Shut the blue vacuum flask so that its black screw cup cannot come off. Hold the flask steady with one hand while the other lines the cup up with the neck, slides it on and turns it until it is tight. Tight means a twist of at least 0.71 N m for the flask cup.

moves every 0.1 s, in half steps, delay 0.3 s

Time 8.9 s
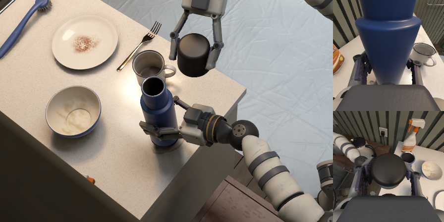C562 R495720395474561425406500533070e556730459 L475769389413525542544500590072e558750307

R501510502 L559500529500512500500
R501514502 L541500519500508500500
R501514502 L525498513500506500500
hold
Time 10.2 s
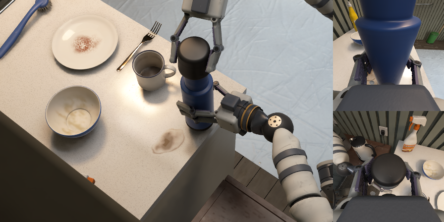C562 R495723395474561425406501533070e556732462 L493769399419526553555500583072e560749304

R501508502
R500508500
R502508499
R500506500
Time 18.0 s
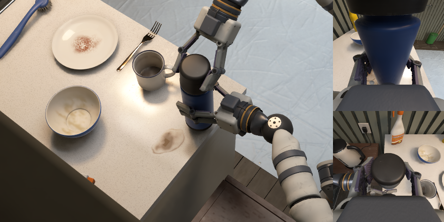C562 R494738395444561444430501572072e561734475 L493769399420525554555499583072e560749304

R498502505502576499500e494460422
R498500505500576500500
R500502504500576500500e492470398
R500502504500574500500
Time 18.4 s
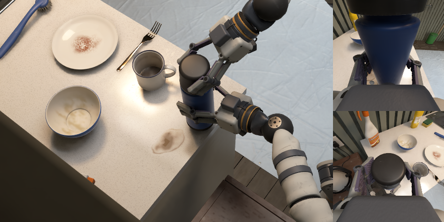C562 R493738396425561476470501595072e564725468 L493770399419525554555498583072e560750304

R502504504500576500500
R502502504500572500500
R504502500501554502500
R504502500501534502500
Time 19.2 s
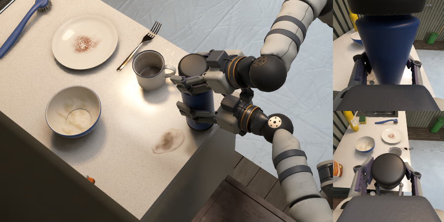C562 R493738398436561547559500581072e563719429 L493769399419525554555499583072e560749304

R502502499498528501500
R502502499498530501522
R503502497499522503500
hold
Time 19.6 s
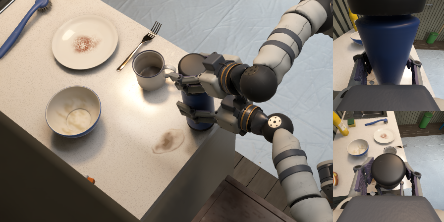C562 R494738399445561557572500569072e563722419 L493769399420526553555499583072e560749304

R501502497
hold
R500500500
R500500500499496498500
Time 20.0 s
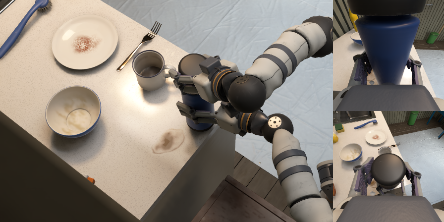C562 R494738399454561565582500558072e562727409 L493769398419525553555500583072e560749304

R497500499499480498500
R497500499500458500500
R497500499500434500500e506448635
R498500496499416498500
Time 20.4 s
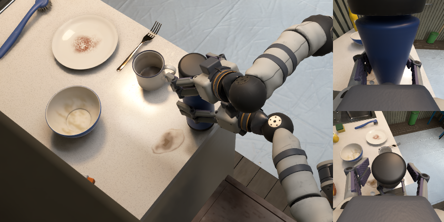C562 R494738399453561563580500560094e562725413 L493769399419526553555500583072e560749304

R499498492497406497500e505488660
R500500491498400496500e490528660
R502500490499396498500e485554653
R501500493497396499500e488568635
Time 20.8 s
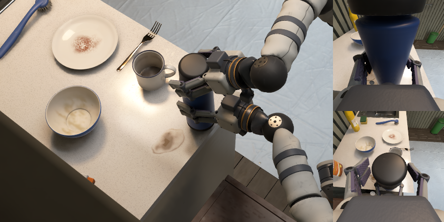C562 R493738398431561539549500587094e563718434 L493769399419526553555500583072e560749304

R502498495497398499500
R502500495499398498500
R504500494499398498500
R505498496497398499500
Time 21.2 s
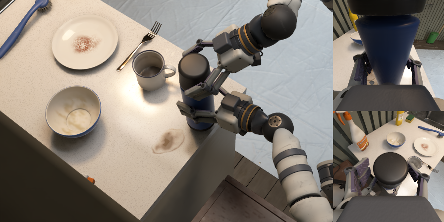C562 R494738396425562477470500596094e561729470 L493769399419526553555500583072e560749304

R504498498496408500500
R503500497496418502460e454534457
R503502497498438501460
R503502497498456501460
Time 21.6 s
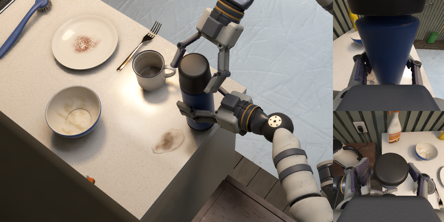C562 R495738395454563437420500560094e558738475 L493769399419526553555500583072e560749304

R503498497498476501500
hold
R500502500
hold
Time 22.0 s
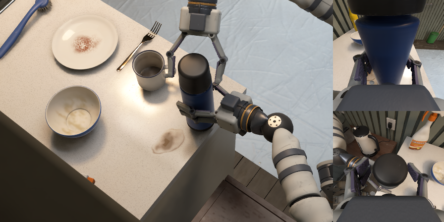C562 R495738395487561422401501517094e551743466 L493769399419526553555500583072e560749304

R500500500500500500460
R502500499502500499490
R502500499502500499490
R502500499499500498490
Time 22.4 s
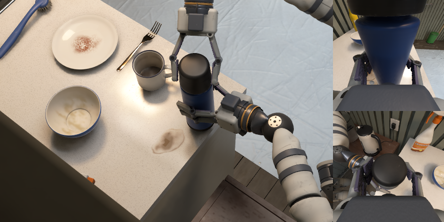C562 R495738395490561421401500513072e550743465 L493769399419526553555500583072e560749304

hold
hold
hold
hold
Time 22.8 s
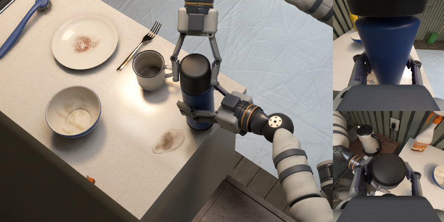C562 R495738395490561422401500513071e550743465 L493769399419526553555500583072e560749304

R500502500501516497500
R498502501501534497500
R498500501501554497500
R497500503501568497500e536482545
R497500503499576498500
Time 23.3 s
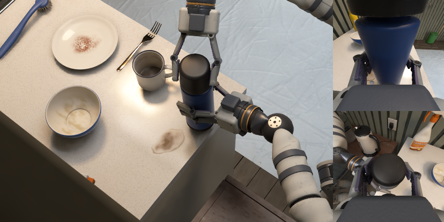C562 R495738395484562423402500521071e551743466 L493769399420525554555499583072e560749304

R497500503499576498500
R497504503499576498500e526452489
R499502503499574498500
R499500503499564498500
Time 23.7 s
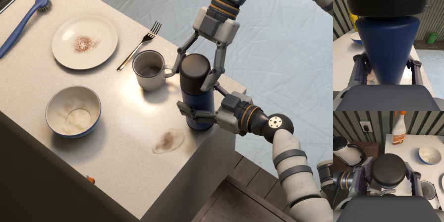C562 R494738395445562443428500570071e560736476 L493769399419525554555500583072e560749304

R499498503499552498500
R501500502497538499500
R501500502497528499500
R501500502497522499500e497490477
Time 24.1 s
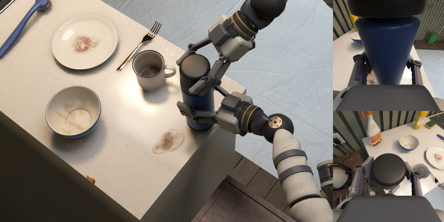C562 R494738396427562471462499593071e563728471 L493769398419525554555500583072e560749304

R500500500497520499500
R500500500497516499500
R500500500497512499500
R500500500497512499500
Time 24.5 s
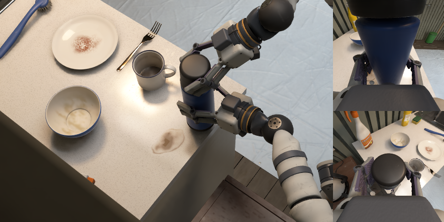C562 R493738397423562485480499598071e563724464 L493769399420525555557500582072e560749303

hold
R500500500500498500500 L500498500500500500500
hold
hold
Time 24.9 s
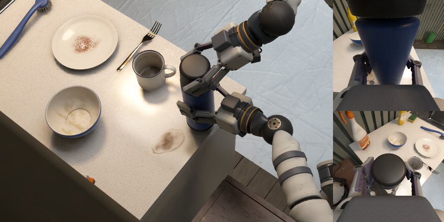C562 R493738397423562488485499599071e563723463 L493769399421525555557500582072e560749303

hold
hold
R502500499500506500500
R501500502500512500500
R500500500500516500500
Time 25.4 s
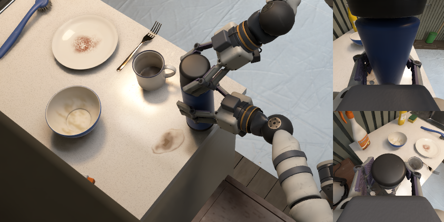C562 R493738397423562488484499599071e563723463 L493769399420525555556500583072e560749303

R501500502498520501500
R501500502500522500500e495494474
R500500500500520500500
R498500501 L499500498
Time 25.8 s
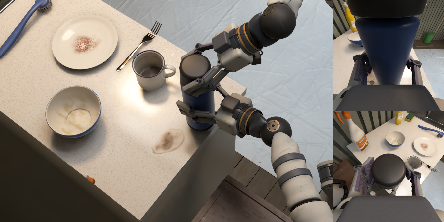C562 R494738397422562493491499600071e564721460 L493769399422525557559500581072e560750302

hold
hold
hold
hold
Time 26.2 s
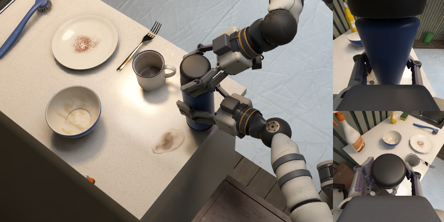C562 R493738397422563498496499600071e563721458 L493769399422525558560500580072e561749302

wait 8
R500500500499508503534
hold
hold
R500498500501506502500
hold
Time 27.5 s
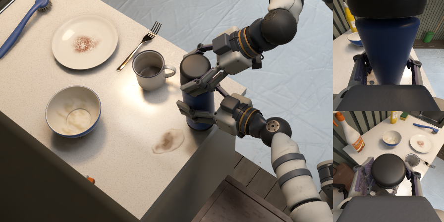C562 R494739397422563498497499600071e563721458 L493769399422525558559500580072e561749302

hold
R509494500500500500514
R522484499e503498503
R539468500e501500502 L490496493500498500500
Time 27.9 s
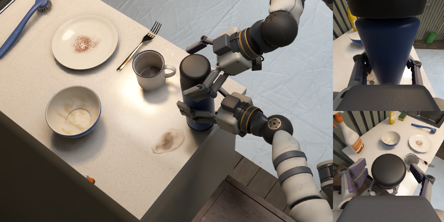C562 R493738397422562500499499600105e563721457 L493769399420525555557500582072e560749303

R556456499e509492500 L471498484500494500500
R563450498 L444498472500490500500
R561452499 L421498461500486500500
R550462500 L406500450500482500500
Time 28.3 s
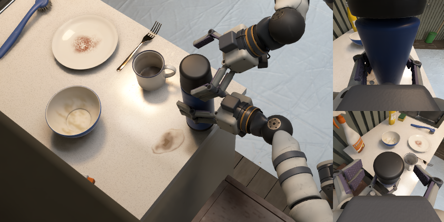C562 R499734397421562500499499600119e564720458 L492769398420525554556500583072e560749303

R537472499 L402498447499480503500
R523480498 L402498447499480503500
R511490500 L402498447501480502500
L403498449500480500500
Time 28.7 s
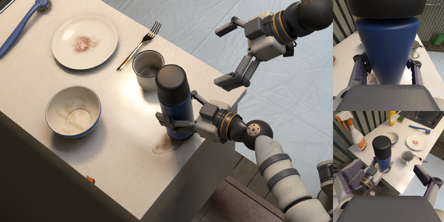C562 R510725397421562500499499600119e569716458 L477769391416526547549500587072e559750305

L405500448498480501500
L413498453499482503500
L430502461501484502500
L450506472501488502500
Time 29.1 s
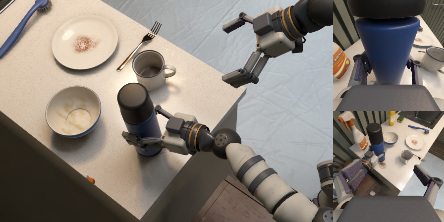C562 R513723397422562500499499600119e571715457 L456769380410525535537500593072e556752312

L470512483
L486514493
hold
L500500500
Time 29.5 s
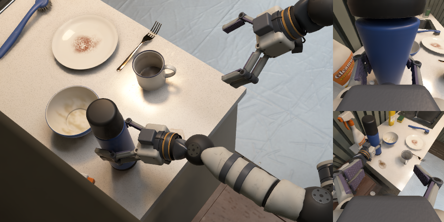C562 R513723397422562500499499600119e571715457 L441770372407525526527500596072e554755323

hold
hold
hold
L500502500
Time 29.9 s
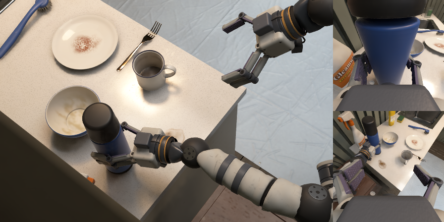C562 R513723397422562500499499600119e571715457 L439772371406524525526501597072e553757325

L500506500
L502508499
L502508499
L500498500
hold
L500498500
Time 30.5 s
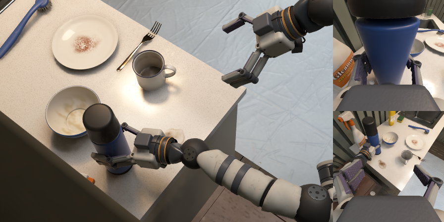C562 R513723397422562500499499600119e571715457 L439773371406524525526501597072e553757325

hold
hold
hold
L500500500500500500533
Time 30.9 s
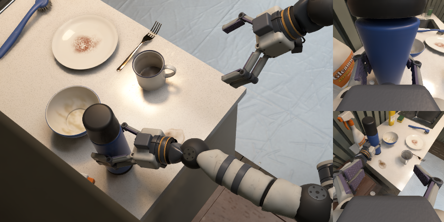C562 R513723397422562500499499600119e571715457 L439773371406524525526501597072e553757325

hold
hold
hold
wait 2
L502500499499498498514
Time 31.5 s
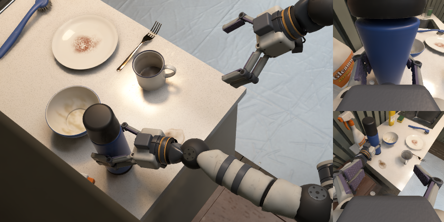C562 R513723397422562500499499600119e571715457 L439773371406524525526501597089e553757325

L514496496
L532492492500500500500
L556484484
L578478478
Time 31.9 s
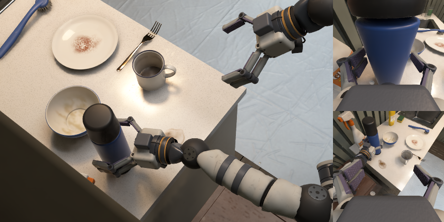C562 R513723397422562500499499600119e571715457 L440773371406525524525501597119e553756324

L584476478
L578478478
L560484482
L544488487
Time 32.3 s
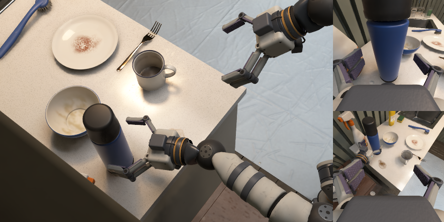C562 R513723397422562500499499600119e571715457 L453770367406524524525501597119e558751307

L527494492
L512496497
hold
hold
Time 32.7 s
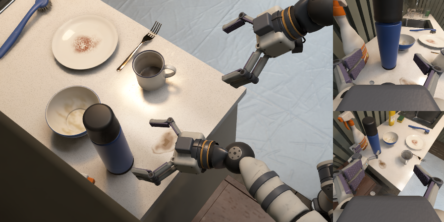C562 R513723397422562500499499600119e571715457 L465766364406524524525501597119e563748299

hold
hold
hold
hold
